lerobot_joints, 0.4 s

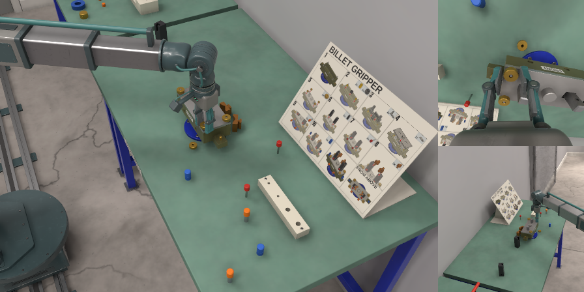R joints 36 91 157 157 0 -91 131, 676 -455 108, 0 0 -100, -23 97 0, 31. Torso joints 678. Base. Camera 273 -1321 1027, 32 61 -73, 89 -46 0
{"j1.pos": 36.0, "j2.pos": 90.5, "j3.pos": 157.2, "j4.pos": 157.2, "j5.pos": 0.1, "j6.pos": -90.6, "j7.pos": 130.5, "grip.pos": 33, "t1.pos": 678.4, "forward.pos": 0.0, "left.pos": 0.0, "turn_left.pos": 0.0}

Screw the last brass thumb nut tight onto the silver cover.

{"j1.pos": 36.2, "j2.pos": 91.4, "j3.pos": 155.9, "j4.pos": 155.9, "j5.pos": 0.6, "j6.pos": -91.1, "j7.pos": 130.4, "grip.pos": 33, "t1.pos": 678.4, "forward.pos": 0.0, "left.pos": 0.1, "turn_left.pos": 0.0}
